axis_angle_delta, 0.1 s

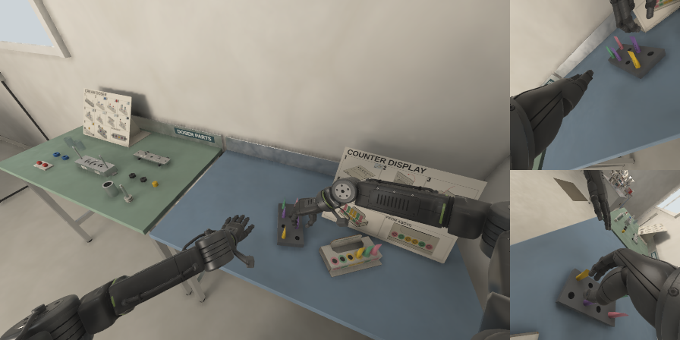R 480 -256 127, 0 0 -100, 45 89 0, 24, tips 12 21 104, 20 57 105, 6 58 105, -8 34 55, -18 33 50. L 463 -41 113, 8 -3 -100, -90 43 -9, 25, tips 46 -87 62, 23 -121 81, 4 -129 86, -15 -122 82, -33 -103 71. Base. Camera 137 -21 691, 74 -17 -65, -22 -98 0

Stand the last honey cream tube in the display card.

right position: 2.0 3.9 -1.4; rotation: 0.02 0.05 1.00 8.0; gripper: 2.3; thumb: 0.0 0.0 0.0; index: 0.0 0.0 0.0; middle: 0.0 0.0 0.0; ring: 0.0 0.0 -0.1; little: 0.0 0.0 0.0
left position: 0.0 0.0 0.0; gripper: 2.5; thumb: 0.0 0.0 0.0; index: 0.0 0.0 0.0; middle: 0.0 0.0 0.0; ring: 0.0 0.0 0.0; little: 0.0 0.0 0.0
base: 0.0 0.0 0.0
